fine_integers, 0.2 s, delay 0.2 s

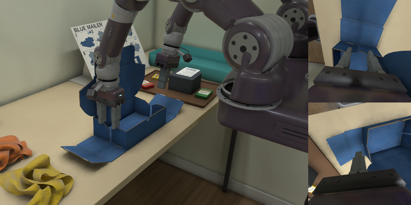R 481 -161 127, 8 22 -97, 3 97 23, 0. L 507 115 80, 0 0 -100, 100 -2 0, 47. Base. Camera -97 792 586, 49 -76 -43, -83 -55 4
48064,-16054,12662,641,30489,3472,0,50653,11510,8035,-22438,-21937,-40,4724,0,0,0

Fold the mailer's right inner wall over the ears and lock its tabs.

49637,-26883,11032,1393,28366,-539,0,50443,11540,7304,-22410,-21887,49,4840,-8,3,2
